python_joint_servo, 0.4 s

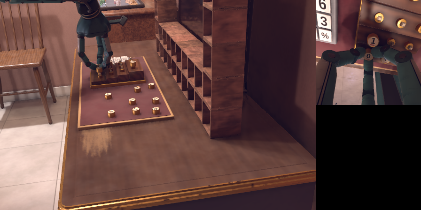R joints 40 -2 87 38 -67 110, 363 -155 809, 1 0 -100, -93 -36 -1, 10, tips 0 -14 151, 12 7 150, -11 6 151. Torso joints 804. Base. Camera -482 -825 1143, 80 45 -41, 47 -88 -5
arm.servo_j([0.695, -0.028, 1.510, 0.659, -1.177, 1.914])
arm.gripper.move(0.010)
arm.move_thumb(0.000, -0.014, 0.151)
arm.move_index(0.012, 0.007, 0.150)
arm.move_middle(-0.011, 0.006, 0.151)
torso.move(0.804)
base.move(0.000, 0.000, 0.000)

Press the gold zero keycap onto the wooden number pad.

arm.servo_j([0.695, -0.033, 1.531, 0.651, -1.195, 1.927])
arm.gripper.move(0.020)
arm.move_thumb(0.000, 0.011, 0.135)
arm.move_index(-0.018, -0.013, 0.125)
arm.move_middle(0.020, -0.012, 0.126)
torso.move(0.803)
